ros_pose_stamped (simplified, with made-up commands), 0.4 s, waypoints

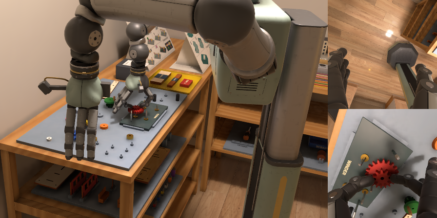R 376 -312 66, 2 0 -100, 95 30 2, 27, tips 0 -24 129, 23 90 140, 0 21 130, -23 80 144. L 447 392 327, 0 0 -100, 0 -100 0, 126, tips 0 76 145, 23 -74 147, 0 -74 147, -23 -74 147. Base. Camera 292 1231 806, -2 -90 -43, -100 -1 6
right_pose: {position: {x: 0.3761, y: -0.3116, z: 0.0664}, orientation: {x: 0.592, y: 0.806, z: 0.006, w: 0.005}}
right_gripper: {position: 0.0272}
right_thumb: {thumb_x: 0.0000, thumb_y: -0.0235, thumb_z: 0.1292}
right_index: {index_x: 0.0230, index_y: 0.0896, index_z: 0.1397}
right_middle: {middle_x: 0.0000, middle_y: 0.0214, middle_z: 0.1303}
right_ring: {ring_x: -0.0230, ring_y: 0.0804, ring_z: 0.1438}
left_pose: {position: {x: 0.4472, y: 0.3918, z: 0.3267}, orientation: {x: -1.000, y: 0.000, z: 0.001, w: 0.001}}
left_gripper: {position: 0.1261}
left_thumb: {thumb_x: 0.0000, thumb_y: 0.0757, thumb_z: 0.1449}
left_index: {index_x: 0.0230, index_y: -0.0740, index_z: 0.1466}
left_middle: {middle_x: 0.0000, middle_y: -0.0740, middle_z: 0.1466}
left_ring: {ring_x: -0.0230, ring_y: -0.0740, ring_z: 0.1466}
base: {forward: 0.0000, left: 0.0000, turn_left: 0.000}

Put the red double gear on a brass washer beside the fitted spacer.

right_pose: {position: {x: 0.3759, y: -0.3115, z: 0.0559}, orientation: {x: 0.592, y: 0.806, z: 0.006, w: 0.005}}
right_gripper: {position: 0.0128}
right_thumb: {thumb_x: 0.0000, thumb_y: -0.0195, thumb_z: 0.1272}
right_index: {index_x: 0.0230, index_y: 0.0898, index_z: 0.1396}
right_middle: {middle_x: 0.0000, middle_y: 0.0149, middle_z: 0.1276}
right_ring: {ring_x: -0.0230, ring_y: 0.0798, ring_z: 0.1437}
left_pose: {position: {x: 0.4473, y: 0.3917, z: 0.3267}, orientation: {x: -1.000, y: 0.000, z: 0.001, w: 0.000}}
base: {forward: 0.0000, left: -0.0001, turn_left: 0.000}
